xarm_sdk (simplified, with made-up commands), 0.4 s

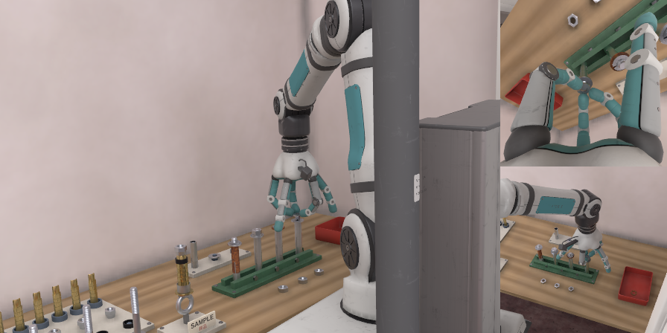R 425 -256 930, 0 0 -100, 100 -7 0, 16, tips 0 -16 133, 100 -32 140, 10 13 133, -10 13 133, -89 -29 145. Camera -417 850 1337, 65 -73 -20, -76 -65 -5
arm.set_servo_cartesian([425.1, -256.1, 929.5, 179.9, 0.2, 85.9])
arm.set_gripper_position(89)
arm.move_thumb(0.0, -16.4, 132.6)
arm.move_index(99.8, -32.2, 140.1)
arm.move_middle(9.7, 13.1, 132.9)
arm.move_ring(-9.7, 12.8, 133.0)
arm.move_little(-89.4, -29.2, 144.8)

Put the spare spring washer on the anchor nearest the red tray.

arm.set_servo_cartesian([425.4, -255.9, 921.6, 179.9, 0.2, 85.9])
arm.set_gripper_position(9)
arm.move_thumb(0.0, -11.8, 129.4)
arm.move_index(99.6, -32.1, 140.6)
arm.move_middle(7.5, 9.3, 130.0)
arm.move_ring(-6.4, 9.7, 130.8)
arm.move_little(-89.1, -29.1, 145.0)
